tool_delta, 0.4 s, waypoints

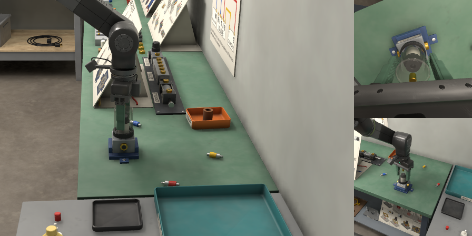R -117 656 1438, 0 100 0, 10 0 99, 61. Base. Camera 752, 2 41 91, 100 -4 0

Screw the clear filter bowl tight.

R500500499500500400500 B500500500
